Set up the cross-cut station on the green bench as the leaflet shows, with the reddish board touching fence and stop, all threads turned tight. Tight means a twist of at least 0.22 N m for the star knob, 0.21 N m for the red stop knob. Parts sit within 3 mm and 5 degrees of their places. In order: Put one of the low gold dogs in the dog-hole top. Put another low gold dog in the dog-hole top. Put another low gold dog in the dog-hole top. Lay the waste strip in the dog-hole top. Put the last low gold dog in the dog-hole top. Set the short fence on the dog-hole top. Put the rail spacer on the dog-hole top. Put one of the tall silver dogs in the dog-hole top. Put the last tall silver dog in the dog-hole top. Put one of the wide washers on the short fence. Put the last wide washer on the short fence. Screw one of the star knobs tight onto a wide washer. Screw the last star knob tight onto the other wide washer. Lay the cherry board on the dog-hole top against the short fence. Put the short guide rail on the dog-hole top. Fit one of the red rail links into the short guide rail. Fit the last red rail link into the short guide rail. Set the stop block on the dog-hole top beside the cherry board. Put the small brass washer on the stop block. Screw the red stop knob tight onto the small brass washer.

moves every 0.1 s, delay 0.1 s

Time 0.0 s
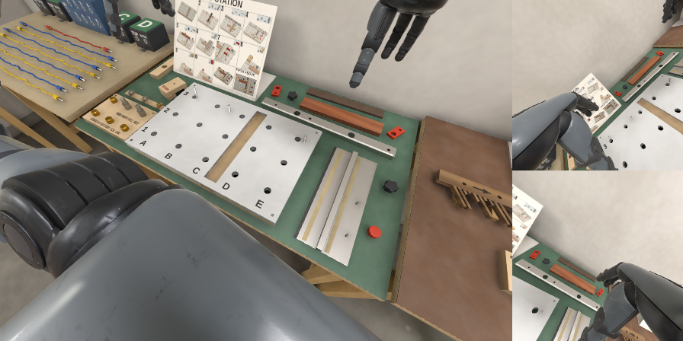C558 R547550335500600500560500580096t517487622i529606624m506607625r482607621e597516253 L442545363500600500440500420096t517513622i529394623m506393625r482393621e389559293 E538558

hold
B496500500
B487500500
B474500500
B462500500
B452500500
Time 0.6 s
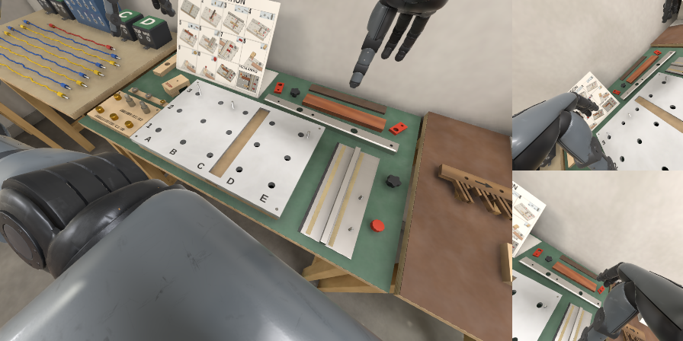C559 R547551335500600500560501580096t517487622i529606623m506607625r482607621e597515254 L442545363500600499440499420096t517513622i529394623m506393625r482393621e389559293 E538558

B445500500
B440500500
B438500500
B438500500
B442500500
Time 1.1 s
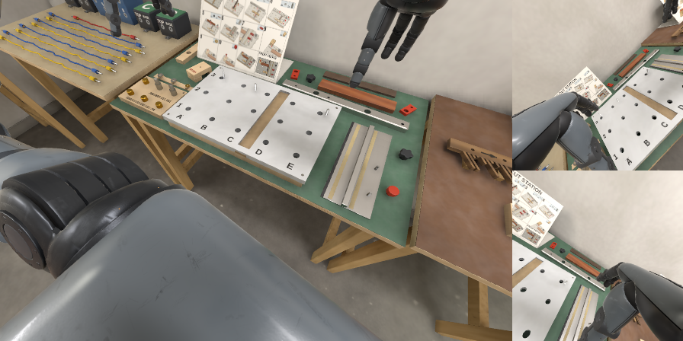C558 R547550335500600500560500580096t517487622i529606623m506607625r482607621e599516256 L442545363500600500440500420096t517513622i529394623m506393625r482393621e391559295 E538558

B449500500
B459500500
B469500500
B481500499
B493500501
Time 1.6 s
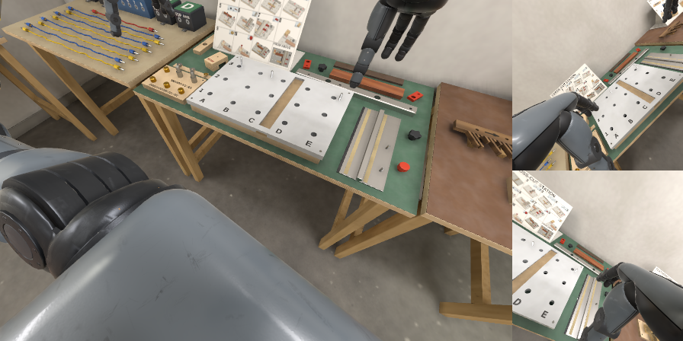C558 R547550335500600500560499580096t517487622i529606623m506607625r482607621e598516255 L442545364500600500440500420096t517513622i529394623m506393625r482393621e390559294 E538558

B501500506
B504500515
B505500525
L498500499 B506500536
R497499499 B507500544
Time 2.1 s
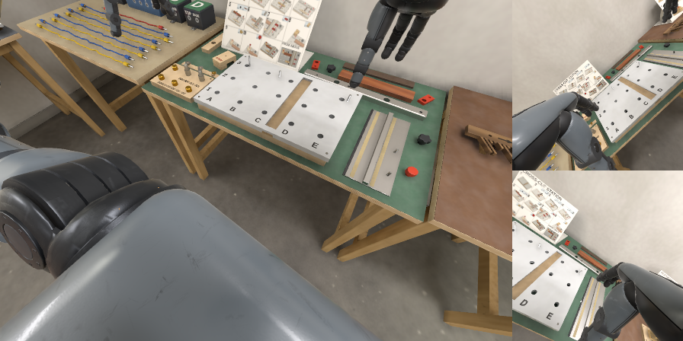C558 R547550335500600500560500580096t517487622i529606623m506607625r482607621e597516251 L442545363500600500440500420096t517513622i529394623m506393625r482393621e389559294 E538558

L498500499 B508500551
R500500501 B509501557
R500500501 L500500501 B511501564
L499500500 B512501569
B512501573
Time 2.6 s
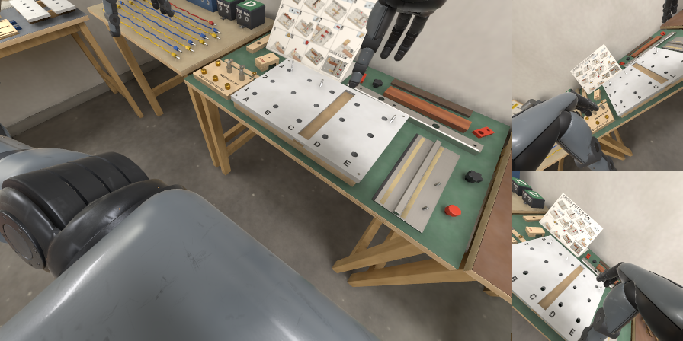C558 R547550335500600500560500580096t517487622i529606623m506607625r482607621e597516250 L442545363500600500440500420096t517513622i529394623m506393625r482393621e390559295 E538558

R499500500 B513501577
B513501580
B513501581
B513501580
B514501579
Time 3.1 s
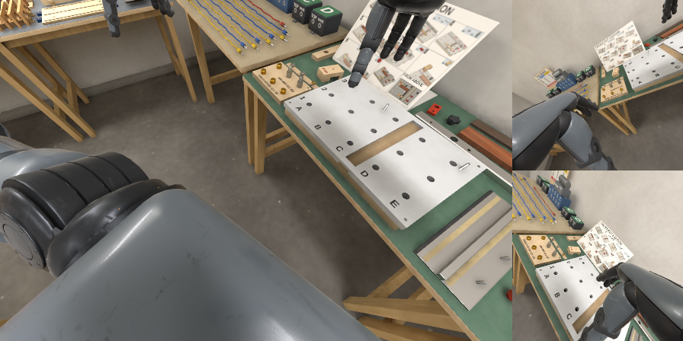C558 R547550335500600500560500580096t517487622i529606623m506607625r482607621e597516250 L441545363500600500440500420096t517513622i529394623m506393625r482393621e391559295 E538558

B513501577
B512501573
B512501569
B511501564
B510501557
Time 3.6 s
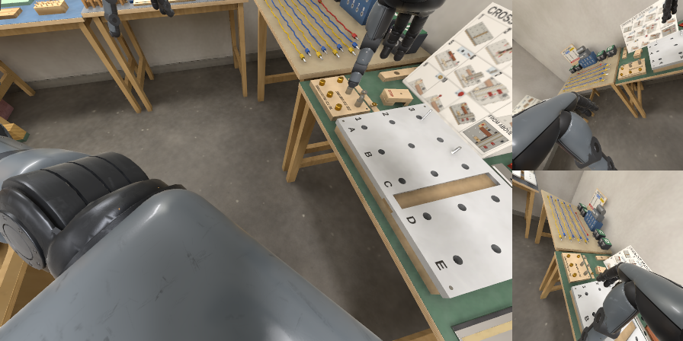C558 R547550335500600500560500580096t517487622i529606623m506607625r482607621e597516250 L441545363500600500440500420096t517513622i529394623m506393625r482393621e391559295 E538558

B508501550
B507501542
L501499499 B506501533
R501499499 B504501524
R502500499 B502500515
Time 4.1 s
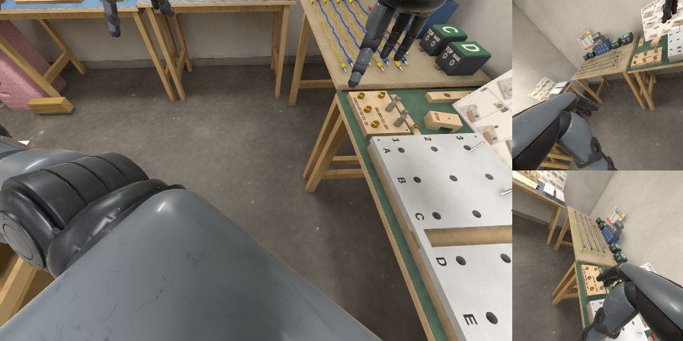C558 R547550335500600500560500580096t517487622i529606623m506607625r482607621e597516252 L442545363500600500440500420096t517513622i529394623m506393625r482393621e390559293 E538558

R502500498 L502500500 B501500507
B503500496
B509500483
B516500468
L504500503 B522500455
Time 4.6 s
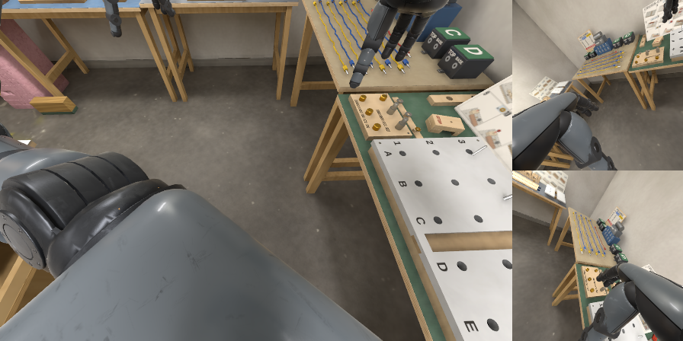C558 R547550335501600500560499580096t517487622i529606623m506607625r482607621e597516254 L442545364501600500440501420096t517513622i529394623m506393625r482393621e389559292 E538558

R505502502 B527499444
L504500501 B532498434
B536498427
B538497425
B539497423
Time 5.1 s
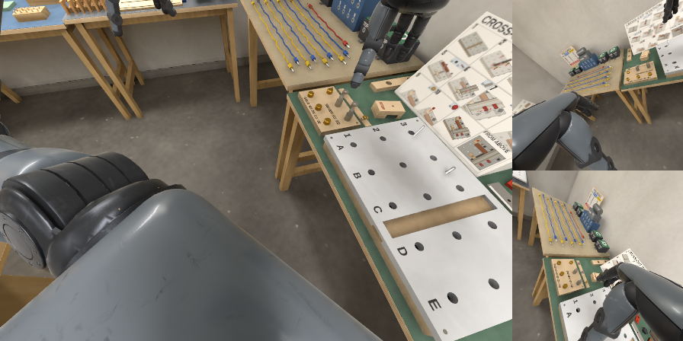C558 R548550335500600500560500580096t517487622i529606623m506607625r482607621e595516254 L443545364500600500440500420096t517513622i529394623m506393625r482393621e386559289 E538558

B540497422
B538497426
B535497430
R500499498 B532498439
B528498449
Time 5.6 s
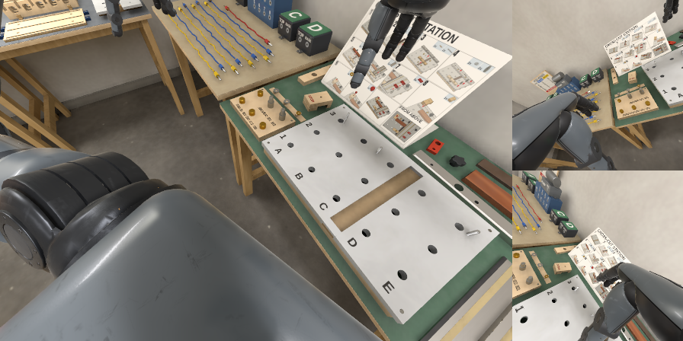C558 R547550335500600500560500580096t517487622i529606623m506607625r482607621e595516253 L442545364500600499440500420096t517513622i529394623m506393625r482393621e386559289 E538558

L498499498 B522498460
R498499499 B515499471
L497499497 B508499486
R496498499 L496499497
hold
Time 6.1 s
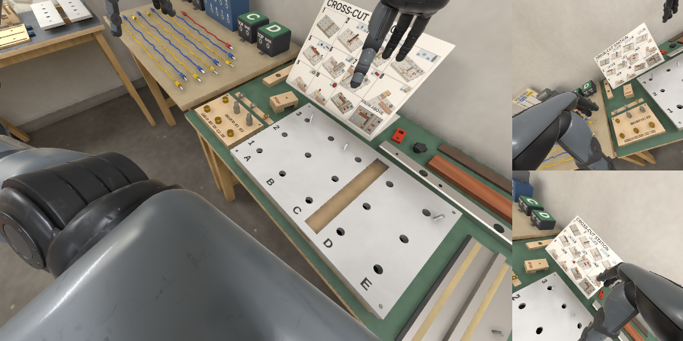C558 R547550335500600500560500580096t517487622i529606623m506607625r482607621e596516252 L442545363500600499440499420096t517513622i529394623m506393625r482393621e388559292 E538558

R498499499
hold
hold
hold
hold
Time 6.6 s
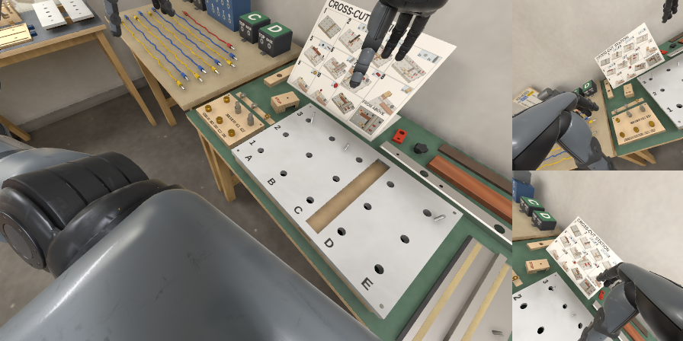C558 R547550335500600500560500580096t517487622i529606623m506607625r482607621e597516253 L442545363500600500440500420096t517513622i529394623m506393625r482393621e389559293 E538558

hold
B500500500 E493499
E471496
E439491
E408487
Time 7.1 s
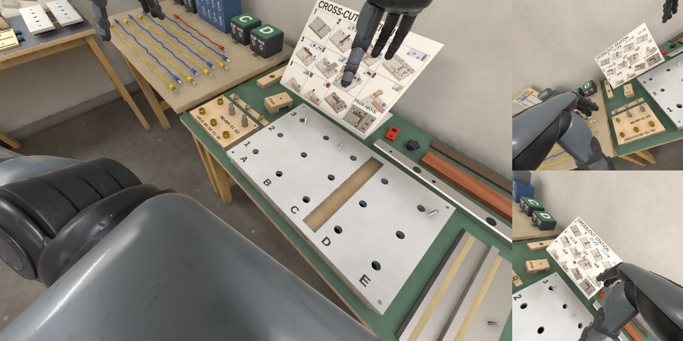C558 R540550338500600500554500584096t517487622i529606623m506607625r482607621e595516259 L434545359500600500445500416096t517513622i529394623m506393625r482393621e385559285 E534558

E390484
E391484
E411487
E445492
hold
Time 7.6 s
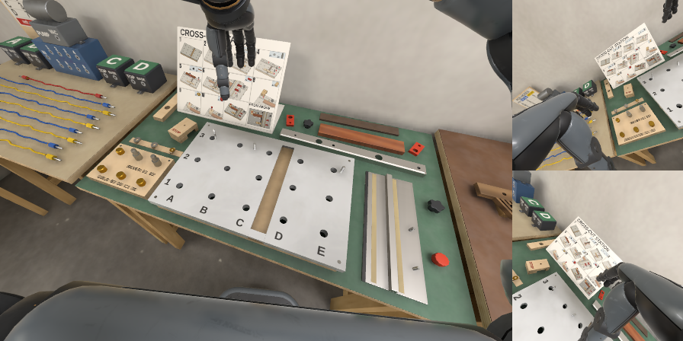C553 R481552343500600500504500600096t517487622i529606623m506607625r482607621e568517303 L378547307500600500495500400096t517513622i529394623m506393625r482393621e374561219 E503553

hold
hold
hold
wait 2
R515506503500502500500r500499500 L506513504500509500500t500498501i500502501m500503500r500503500
R531512507500503500500t500505501i500497501m500498500 L512528509500518500500t500492502i499508501m500508500r501508500
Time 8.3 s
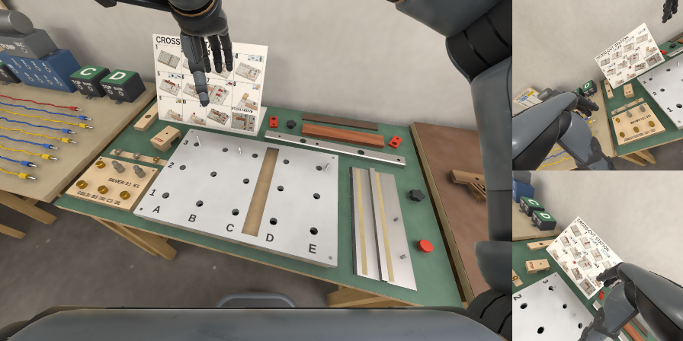C553 R474552341500600500498500600096t517487622i529606623m506607625r482607621e564517307 L374547300500600500501500400096t517513622i529394623m506393625r482393621e375561212 E500553

R545517511500505500500t500501500i500499500r500499500 L519539513500526500500t500489501i499511501m500512500r501512500
R553520513500506500500t500506502i500497501 L523547516500532500500t500490501i499511500m500512500r501512500
R557522513500506500500t500498500i500501500 L524552517501535500500t500488500i499511500m500512500r501512500
R558522513499506499500 L524554517501535500500t500488500i499512500m500512500r501512500e500506507
R558522513499507499500 L523554517500535500500t500488500i499513500m500512500r501512500
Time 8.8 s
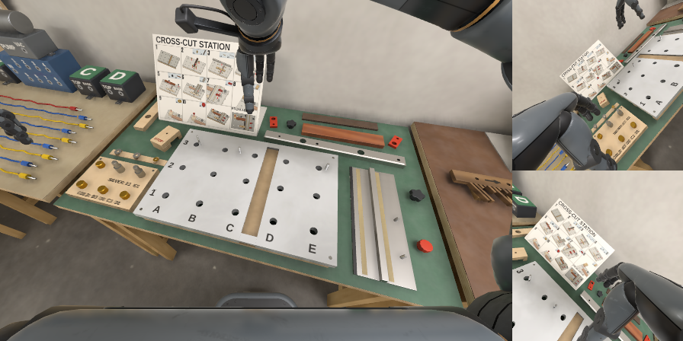C553 R498561347500600501508499600096t517491623i529604624m506605625r482606621e584523302 L383569307500600500451500413076t517500624i528408625m506407625r483408621e376568213 E500553

R558522514500507500500 L523554517500535500500t500488500i499512500m500512500r501512500
R558522514500506500500 L523553517500533500500t500489500i499510500m500511500r501510500
R558522514499506499500 L523553516501533500500i500505500m500505500r500505500
R558522513499507499500 L521552515501531500500t500498500i500503500m500504500r500503500
R557521513500507500500 L518548514500527499500t500498500
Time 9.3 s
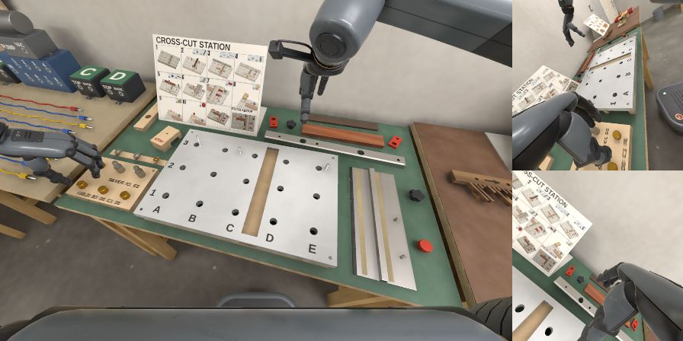C553 R531574355500600500519500598096t517488622i529604624m506605625r482606621e605529289 L396599316500600499408500461042t517483624i526425625m506424625r485424621e373568224 E500553

R557521513500506500500 L512539509500518499500t500495499i500505499m500503499e500504523
R558522513500506499500 L506528503501509500500t500499500i500501500m500501500r500501500e501505510
R556521512500507500500 L502514500t500499500
R552519511500506500500
R541515509500505500500 L500500500500500500500i500499500
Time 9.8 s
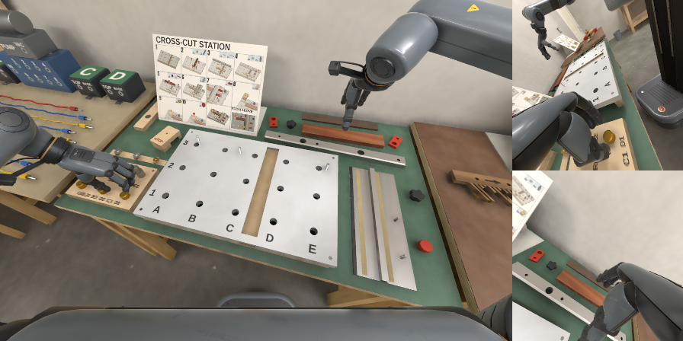C553 R562586363500600499532501595096t517488622i529604624m506605625r482606621e616533274 L402618321501600499401501489037t517480623i526427625m506426624r485426621e373570234 E500553

R528511507
R514506504501502499500
R504501501
hold
hold
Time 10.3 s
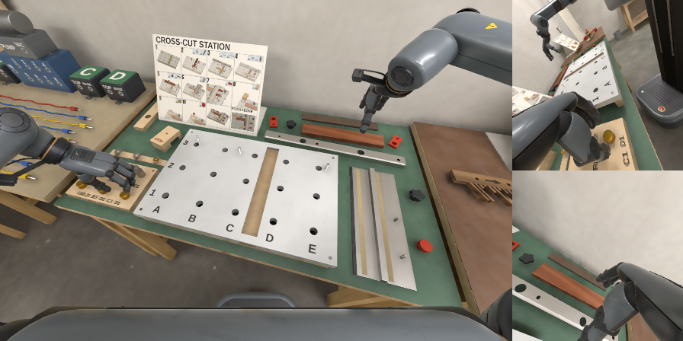C553 R576591367501600500537500593096t517488622i529604624m506605625r482606621e618534271 L402618321501600499401501489037t517480624i526426625m506426625r485426621e373570234 E500553

hold
L500500500
L500505499
L502513498
L502517498t500495500i500505500m500505500r500505500
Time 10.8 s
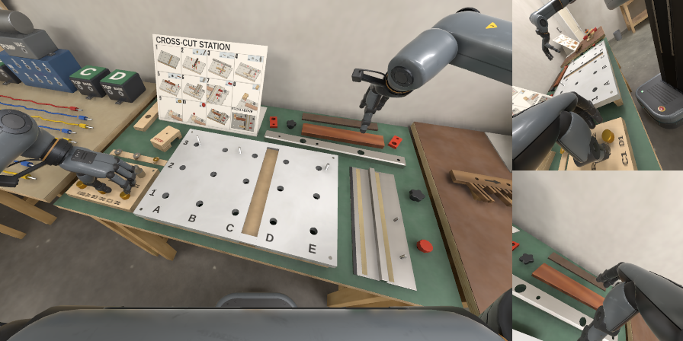C553 R575591367501600500537500593096t517489622i529604624m506605625r482606621e618534271 L402620320501600499401501489037t517480624i526426625m506426625r485426621e373570234 E500553

L501516499
L500511500t500495500m500505500r500505500
L500505500t500496500i500505500m500505500r500505500
L500502500t500496500i500505500m500505500r500505500
Lt500496500m500505500r500505500
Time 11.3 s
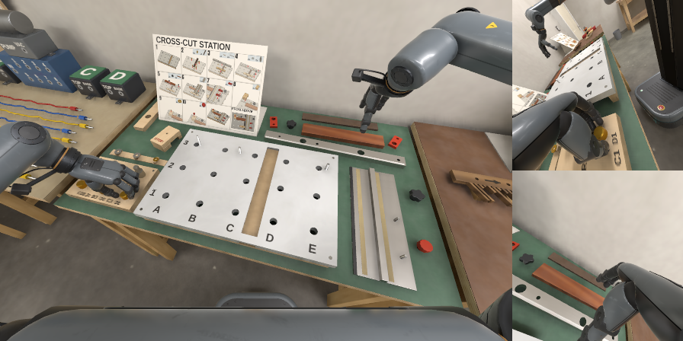C553 R575591367501600500537500593096t517489622i529604624m506605625r482606621e618534271 L403626320501600499401501489025t517475624i525433625m506433625r486432621e374573234 E500553

Lt500495500i500505500m500505500r500505500
Lt500495500i500505500m500505500r500505500
Lt500494500i500505500m500505500r500505500
Lt500496500i500499500m500501500r500505500
Lt500492498i500504499m500502499r500505500
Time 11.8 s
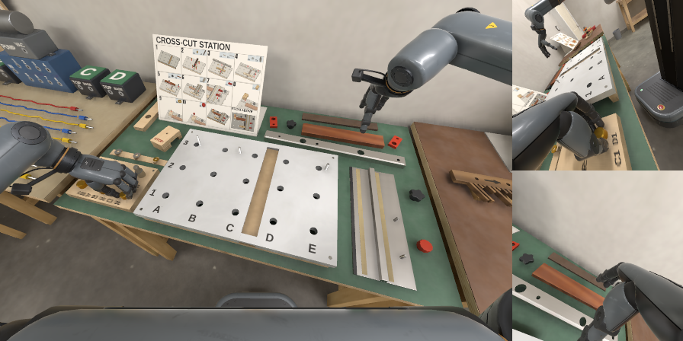C553 R575591367501600500537500593096t517489622i529604624m506605625r482606621e618534271 L403625320501600499401501489017t517472624i525437625m506439625r486440621e374573234 E500553

Lt501485495i499508497m500503498
L500500500t502480493i499512496m500505497
L500498500t502482494m500506497
L500488500t502482494i499512496m500507497r500501500
L500474500
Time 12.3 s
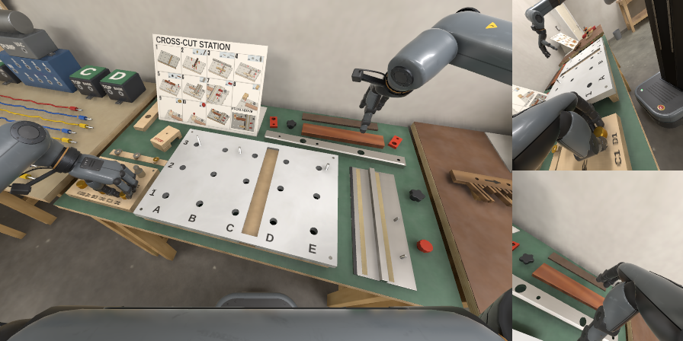C553 R575591367501600500537500593096t517489622i529604624m506605625r482606621e618534271 L403625320501600499401501489014t516469623i525437625m506439624r487444621e374573234 E500553

L512468497500505500500
L532470494500512500500e497488509
L548475491500518500500
L557483488499521500500
L561488488499522500500
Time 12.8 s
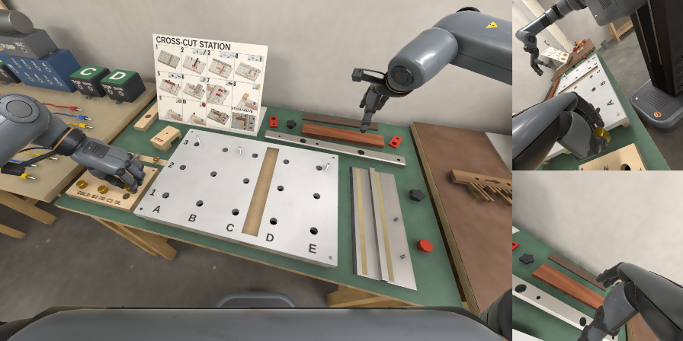C553 R575590367501600500537500593096t517489622i529604624m506605625r482606621e618534271 L418610317500600500400500510014t516469623i525437625m506439624r487445621e373567237 E500553

L561491488500523499500
L561492488500523499500
L562493488500523499500
L562494488500523499500
L563494487500523499500
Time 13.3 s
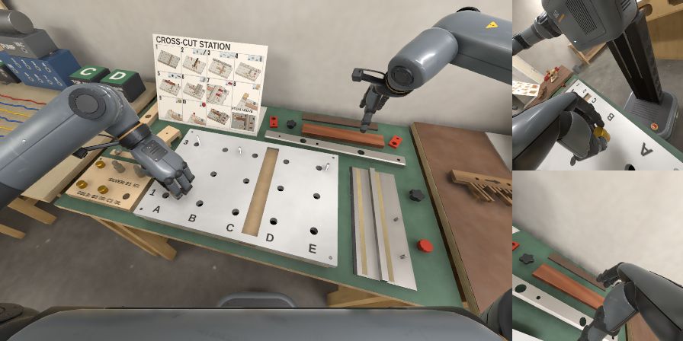C553 R575590367501600500537500593096t517489622i529604624m506605625r482606621e618534271 L452605311500600499414500551014t516469623i525437625m506439624r487445621e377573257 E500553

L562495487500523499500t503483495i499513496
L562496488500523499500
L562497488500523499500
L562499487500523499500e551496548
L561503487500522500500e553491543
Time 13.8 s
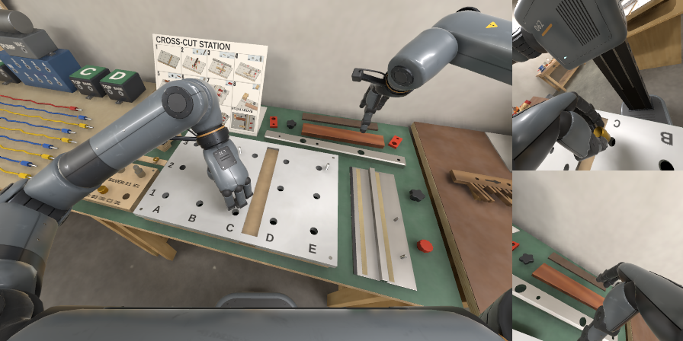C553 R575590367501600500537500593096t517489622i529604624m506605625r482606621e618534271 L487603304499600499446501584014t517469623i525438625m506439624r487445621e399581286 E500553

L557508489500521499500e556496533
L544514491500517499500e545505518
L525520494500509499500e525509505
L509518498500503498500e508507499
L501509500
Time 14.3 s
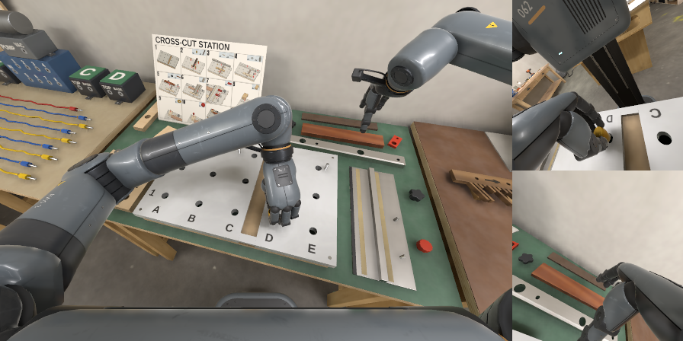C553 R575591367501600500537500593096t517489622i529604624m506605625r482606621e618534271 L509610299498600499473501596014t517469623i525438625m506439624r487445621e423581301 E500553

L499502500500500499500
hold
hold
hold
hold
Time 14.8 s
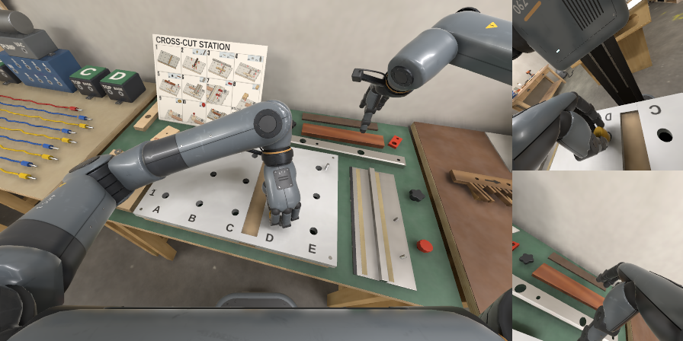C553 R575591367501600500537500593096t517489622i529604624m506605625r482606621e618534271 L509611299500600499473501596014t517469623i525438625m506439624r487445621e424581301 E500553

hold
L501501498500500501500t504482495m500506498
L502502496
L502503497
L500504499
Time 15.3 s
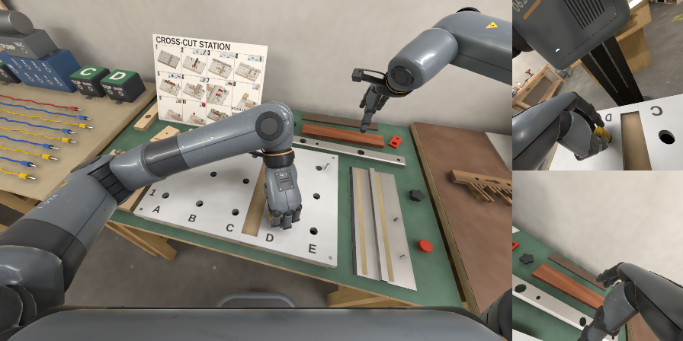C553 R575591367501600500537500593096t517489622i529604624m506605625r482606621e618534271 L510612298499600499473501596014t518469624i525438625m506439625r487445621e424582301 E500553

L499505500
L500505500
L500505500
L500505500
L500505500
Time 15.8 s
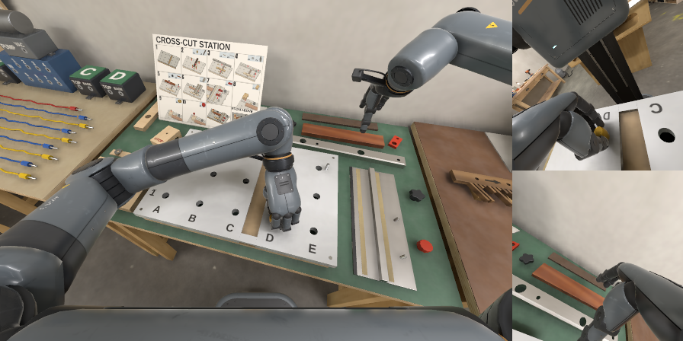C553 R575591367501600500537500593096t517489622i529604624m506605625r482606621e618534271 L510615298499600499473501596014t518469624i525438625m506440625r487445621e424583300 E500553

L500505500
L500505500
L500504500
L500502499t502482494
hold
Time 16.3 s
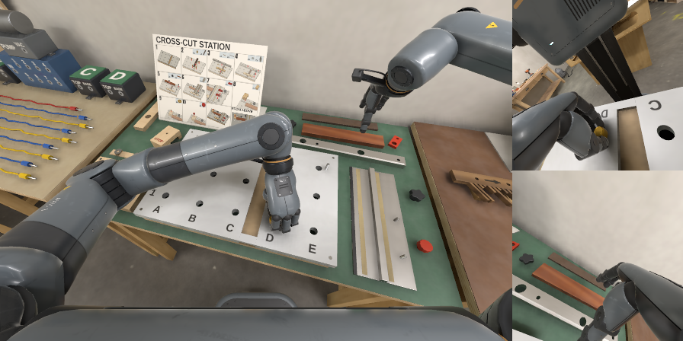C553 R575591367501600500537500593096t517489622i529604624m506605625r482606621e618534271 L510617298499600499473501596014t518469624i525438625m506440625r487445621e424584300 E500553

hold
L500502500t501486496i499510497m500504499
Lt500495499i500503499m500501499
Lt500501500i500499500m500499500r500499500
Lt500502500i500499500m500499500r500498500
Lt500502500i500498500m500498500r500497500
L499499500t500501500i500501500m500500499r500499500
L498487500t500504500i500497500m500497500r500497500
L494473501t500509500i501492500m500491500r499491500
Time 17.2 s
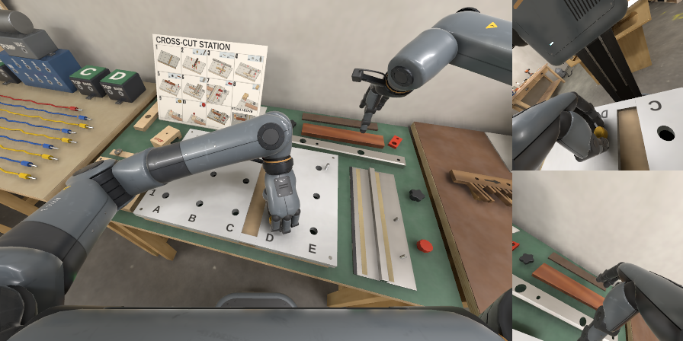C553 R575591367501600500537500593096t517489622i529604624m506605625r482606621e618534271 L510616298499600499473501596019t518472624i525435625m506437624r487443621e424584300 E500553

L481464504500501500500t499510500i501490500m500489501r499485500e484471508
L467462507500503500500t499507500m500491500e471458507
L454469510500504500500i500497500r499491500e462463497
L446481512500504500500e456469487
L441489513499505501500e455471481
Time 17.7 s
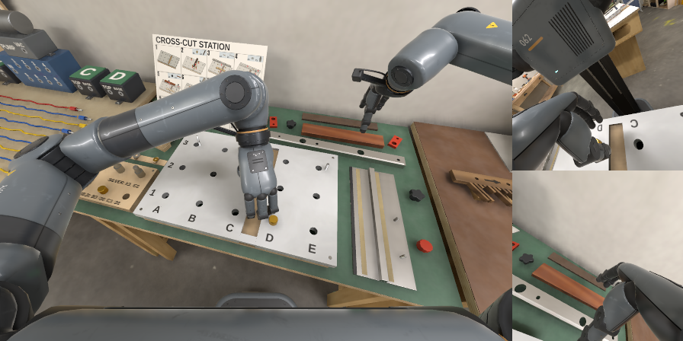C553 R575591367501600500537500593096t517489622i529604624m506605625r482606621e618534271 L493599302499600500477500597039t517481624i526426625m506426625r485427621e412569301 E500553

L440493513499505501500t500499500e459471477
L440497514499505501500t500499500e461474473
L440500514500505500500e468474472
L440502513500505500500e470475470
L440503513500505501500e477482471
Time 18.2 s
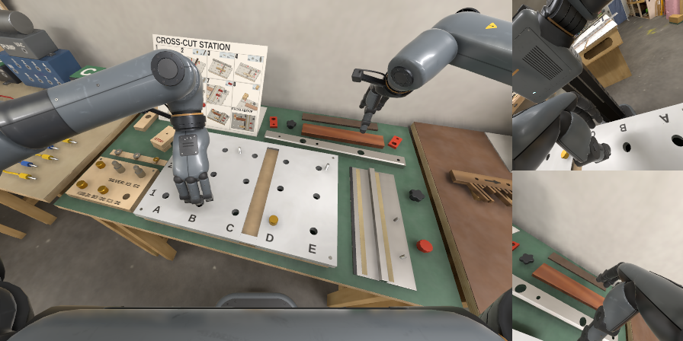C553 R575591367501600500537500593096t517489622i529604624m506605625r482606621e618534271 L461597309500600500486500599038t517480624i526426625m506426625r485426621e390554288 E500553

L440505513499505501500e481481473
L440507514499505501500e485481476
L440508514500505501500
L439509513500505501500
L440511513500505501500e492490482
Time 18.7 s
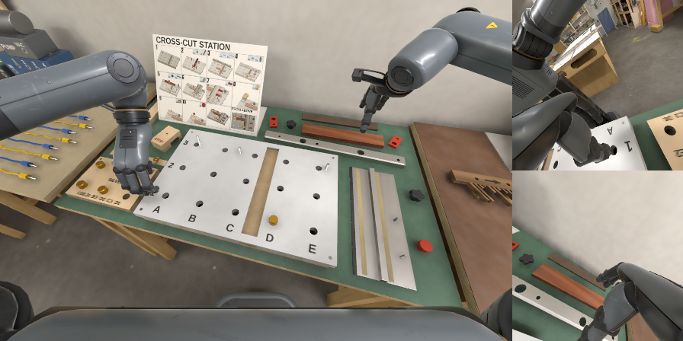C553 R575591367501600500537500593096t517489622i529604624m506605625r482606621e618534271 L428600316500600499495501600038t517480624i526426625m506426625r485426621e380545273 E500553

L440513513500505501500e495489487
L441514513500505501500
L442517512500504501500
L446521512500504501500
L452524510500504501500
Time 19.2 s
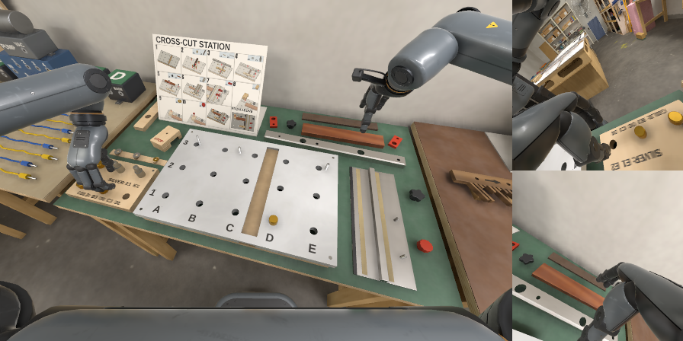C553 R575590367501600500537500593096t517489622i529604624m506605625r482606621e618534271 L397608323500600499504501600038t517480624i526426625m506426625r485426621e377542267 E500553

L467525506501503501500
L484523503
L494514501
hold
hold
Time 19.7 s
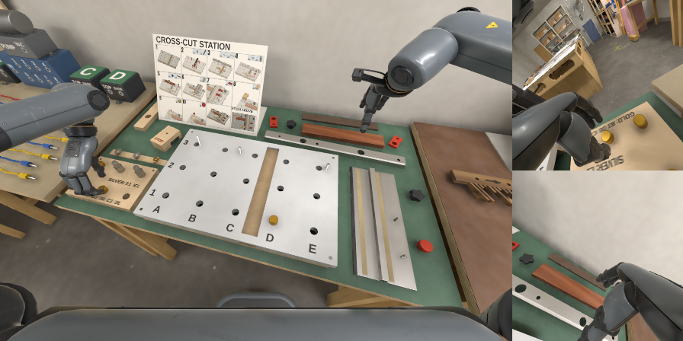C553 R575590367501600500537500593096t517489622i529604624m506605625r482606621e618534271 L385618325499600499507501600038t517480624i526426625m506426625r485426621e377547267 E500553

hold
hold
L500509498
L500517497499501501500t500497500i500505500m500503500r500503500
L500517498t500495500i499507499m500505500r500505500
L500513499t500495500i499507499m500505500r500505500
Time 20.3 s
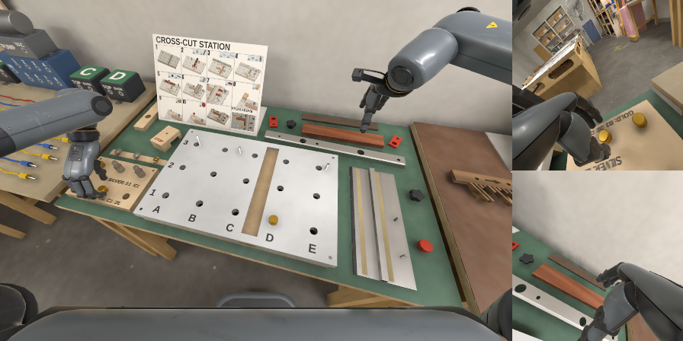C553 R575590367501600500537500593096t517489622i529604624m506605625r482606621e618534271 L385622325499600499508501600037t517480624i526426625m506426625r485426621e377549268 E500553

L500508499t500495500i499507500m500505500r500505500
L500504500t500496500m500505500r500505500
Lt500496500i500505500m500505500r500505500
Lt500495500i499506500m500505500r500505500
Lt500495500i499506500m500505500r500506500
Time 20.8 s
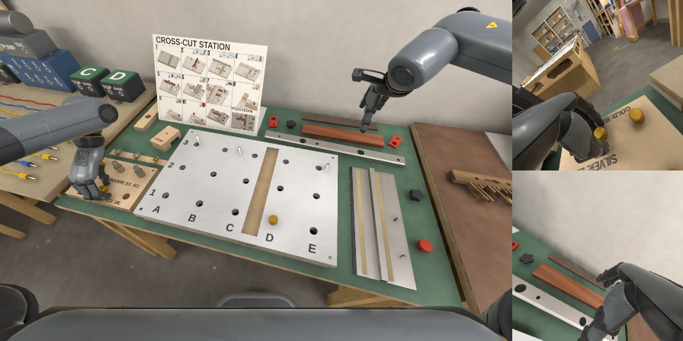C553 R575590367501600500537500593096t517489622i529604624m506605625r482606621e618534271 L385626325498600499508501600023t517474624i525436625m506434625r486434621e377550268 E500553

Lt500494500i500501500m500505500r500506500
Lt500493499m500505500r500505500
Lt500494498i499506498m500501499r501506500
Lt501488496i499511497m500502498
Lt502482495i499515496m500504498
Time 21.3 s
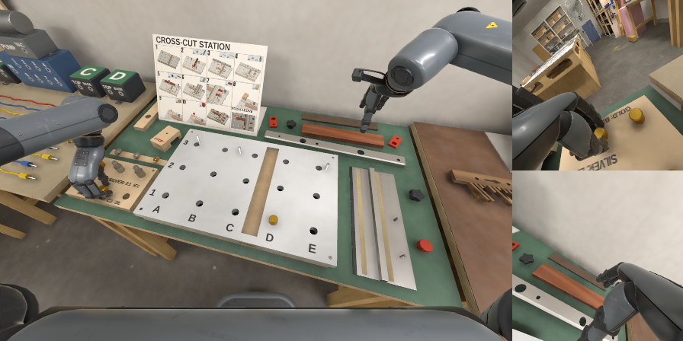C553 R575590367501600500537500593096t517489622i529604624m506605625r482606621e618534271 L385626325498600499508501600017t517472624i525438625m506439625r486442621e377550268 E500553

L500499500t502480494i499514495m500505498
R500500500 L500495500
L500483500t503481494
L503470499
L517463496501497500500
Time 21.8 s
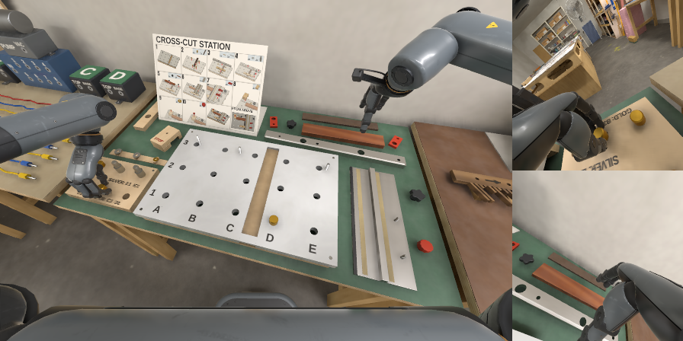C553 R576590367501600500537500593096t517489622i529604624m506605625r482606621e619534270 L385622324498600499508502600014t515470623i525440625m506439624r487445621e377549267 E500553

L532462493501493500500
L545471491500491499500e501487500
L555481489499489499500e503490505
L559488488499488499500
L560491488499488499500
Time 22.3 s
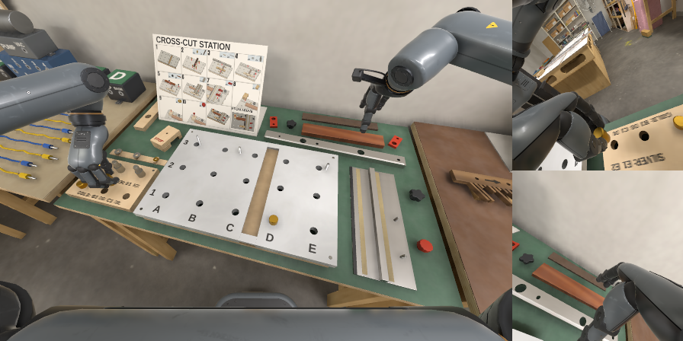C553 R576590367501600500537500593096t517489622i529604624m506605625r482606621e618534271 L404606321498600500495500600014t515470623i525439625m506439624r487446621e377541266 E500553

L561493488500487499500t505481495
L560494487500487499500
L561496487499487499500
L561497488499488499500
L561499488500488499500e511506520
